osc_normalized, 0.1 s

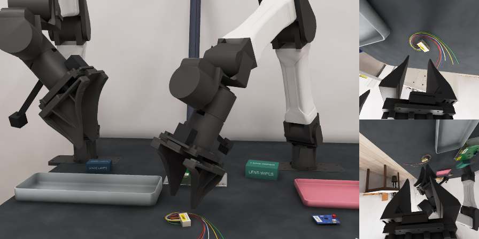R 409 -149 156, 5 67 -74, -100 6 -1, 50. L 398 27 52, 27 -42 -87, 57 80 -21, 47. Camera 981 98 310, -97 -13 -20, -13 99 -1

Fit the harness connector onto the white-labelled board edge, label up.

[0.000, 0.000, 0.000, 0.000, 0.000, 0.000, -0.34, 0.004, -0.003, -0.001, 0.062, -0.003, -0.089, -0.26]
